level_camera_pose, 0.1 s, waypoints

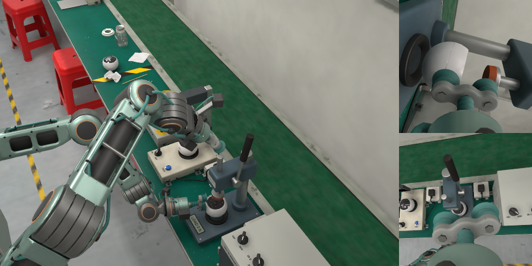R 40 696 709, 50 79 36, 59 -1 -81, 40. L 30 1090 821, 98 4 20, 4 -100 0, 0. Camera 1192, 1 69 73, 100 -1 0
R510674427550579536559499419040 L507772455598504520504400500000

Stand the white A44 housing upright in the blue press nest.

R510674427550578536559499419040 L508776455598504521504400501000
